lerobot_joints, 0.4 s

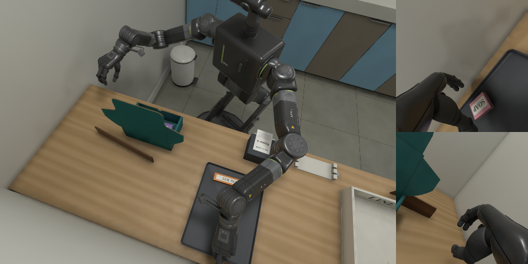R joints 44 49 -14 108 47 -68 16, 583 -319 1016, 42 7 -90, 89 15 43, 38, tips 15 20 124, 24 73 125, 6 74 125, -10 40 66, -22 39 60. L joints 87 48 -77 55 46 -69 30, 651 530 925, -11 32 -94, -91 -41 -3, 82, tips 15 2 125, 24 -95 126, 6 -95 125, -10 -40 66, -22 -39 59. Torso joints 247. Base. Camera 764 433 1772, -37 -32 -87, -74 67 7
{"right_j1.pos": 44.4, "right_j2.pos": 48.8, "right_j3.pos": -13.5, "right_j4.pos": 108.2, "right_j5.pos": 46.8, "right_j6.pos": -68.5, "right_j7.pos": 16.3, "right_grip.pos": 40, "right_thumb_x.pos": 15.0, "right_thumb_y.pos": 20.2, "right_thumb_z.pos": 124.4, "right_index_x.pos": 23.6, "right_index_y.pos": 73.2, "right_index_z.pos": 125.3, "right_middle_x.pos": 5.9, "right_middle_y.pos": 73.6, "right_middle_z.pos": 124.9, "right_ring_x.pos": -9.8, "right_ring_y.pos": 40.2, "right_ring_z.pos": 66.2, "right_little_x.pos": -21.7, "right_little_y.pos": 39.0, "right_little_z.pos": 59.9, "left_j1.pos": 87.4, "left_j2.pos": 47.6, "left_j3.pos": -77.4, "left_j4.pos": 54.8, "left_j5.pos": 45.5, "left_j6.pos": -68.9, "left_j7.pos": 30.2, "left_grip.pos": 86, "left_thumb_x.pos": 15.3, "left_thumb_y.pos": 2.2, "left_thumb_z.pos": 125.4, "left_index_x.pos": 23.5, "left_index_y.pos": -95.3, "left_index_z.pos": 126.4, "left_middle_x.pos": 6.4, "left_middle_y.pos": -95.1, "left_middle_z.pos": 125.4, "left_ring_x.pos": -9.8, "left_ring_y.pos": -40.0, "left_ring_z.pos": 65.9, "left_little_x.pos": -21.5, "left_little_y.pos": -39.1, "left_little_z.pos": 59.2, "t1.pos": 247.1, "forward.pos": 0.0, "left.pos": 0.0, "turn_left.pos": 0.0}

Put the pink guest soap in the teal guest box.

{"right_j1.pos": 44.4, "right_j2.pos": 48.8, "right_j3.pos": -13.5, "right_j4.pos": 108.2, "right_j5.pos": 46.8, "right_j6.pos": -68.4, "right_j7.pos": 16.3, "right_grip.pos": 40, "right_thumb_x.pos": 15.2, "right_thumb_y.pos": 19.9, "right_thumb_z.pos": 124.0, "right_index_x.pos": 23.8, "right_index_y.pos": 74.0, "right_index_z.pos": 125.5, "right_middle_x.pos": 5.9, "right_middle_y.pos": 73.9, "right_middle_z.pos": 125.2, "right_ring_x.pos": -9.8, "right_ring_y.pos": 40.2, "right_ring_z.pos": 66.6, "right_little_x.pos": -21.5, "right_little_y.pos": 39.0, "right_little_z.pos": 60.0, "left_j1.pos": 83.3, "left_j2.pos": 48.5, "left_j3.pos": -77.4, "left_j4.pos": 55.6, "left_j5.pos": 44.3, "left_j6.pos": -65.7, "left_j7.pos": 32.7, "left_grip.pos": 66, "left_thumb_x.pos": 14.6, "left_thumb_y.pos": -6.1, "left_thumb_z.pos": 124.1, "left_index_x.pos": 23.5, "left_index_y.pos": -87.3, "left_index_z.pos": 125.5, "left_middle_x.pos": 6.4, "left_middle_y.pos": -83.9, "left_middle_z.pos": 125.4, "left_ring_x.pos": -9.8, "left_ring_y.pos": -40.0, "left_ring_z.pos": 65.6, "left_little_x.pos": -21.2, "left_little_y.pos": -39.1, "left_little_z.pos": 58.7, "t1.pos": 247.1, "forward.pos": 0.0, "left.pos": 0.0, "turn_left.pos": 0.0}
